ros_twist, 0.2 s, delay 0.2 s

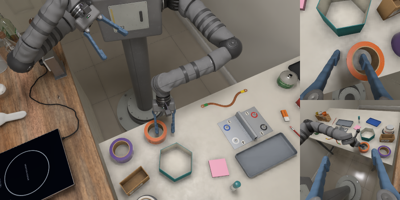R 348 -67 413, 47 61 -64, 75 -66 -7, 124. L 581 96 44, 49 -4 -87, -8 -100 0, 60. Camera 1026 42 1115, -50 0 -87, 12 99 -7

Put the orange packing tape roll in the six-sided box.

right_twist: {linear: {x: 0.000, y: 0.000, z: 0.000}, angular: {x: 0.00, y: 0.00, z: 0.00}}
right_gripper: {position: 0.124}
left_twist: {linear: {x: 0.000, y: 0.000, z: 0.000}, angular: {x: 0.00, y: 0.00, z: 0.00}}
left_gripper: {position: 0.020}
